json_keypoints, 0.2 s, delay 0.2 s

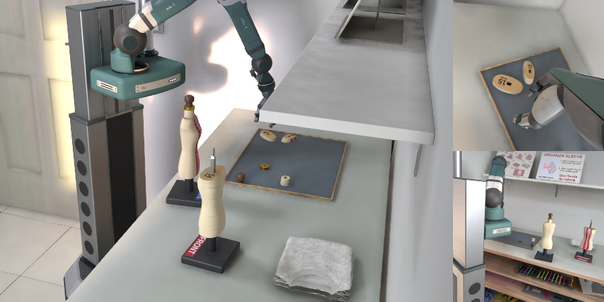R 368 384 91, -24 -29 -93, 60 70 -38, 30, tips 16 16 125, 15 78 126, 6 44 74. Base. Camera 1542 -1178 861, -60 68 -42, 74 67 3
{"arm": {"points": [396.9, 418.1, 202.1, 352.6, 366.0, 100.4, 382.6, 401.2, 81.5], "thumb": [15.6, 15.7, 124.7], "index": [15.4, 77.6, 125.6], "middle": [6.3, 43.8, 74.4]}, "base": [0.0, 0.0, 0.000]}

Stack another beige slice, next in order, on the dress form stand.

{"arm": {"points": [376.3, 453.4, 168.7, 335.4, 398.9, 66.8, 363.3, 435.8, 48.1], "thumb": [15.4, 15.9, 124.7], "index": [15.4, 77.8, 125.7], "middle": [6.3, 43.8, 74.9]}}
